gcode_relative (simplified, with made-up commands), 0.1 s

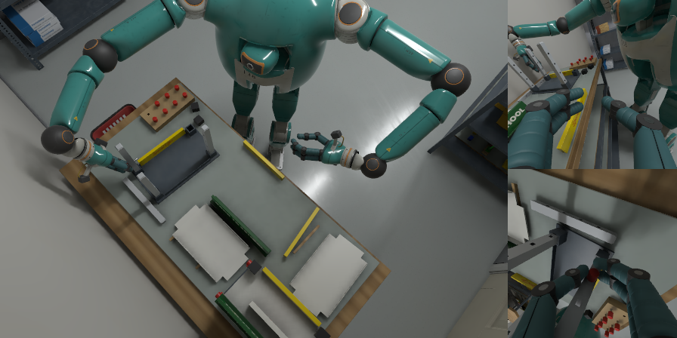R 540 -362 102, -9 38 -92, -24 -91 -35, 9, tips 0 -14 146, 12 9 145, -12 15 147. L 366 148 124, -30 -91 -27, -85 38 -36, 25, tips 0 22 145, 12 -20 147, -12 -21 146. Base. Camera 828 74 1092, -34 -5 -94, -17 98 1

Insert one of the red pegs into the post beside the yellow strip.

T1 G91 G1 X0.0 Y0.0 Z0.0 A0.0 B0.0 C0.0 S16.0
T1 M100 (thumb) 0.0 -2.0 0.0
T1 M100 (index) 0.0 1.5 0.0
T1 M100 (middle) 0.0 1.6 0.1
T2 G91 G1 X0.0 Y0.0 Z0.0 A0.0 B0.0 C0.0 S25.6
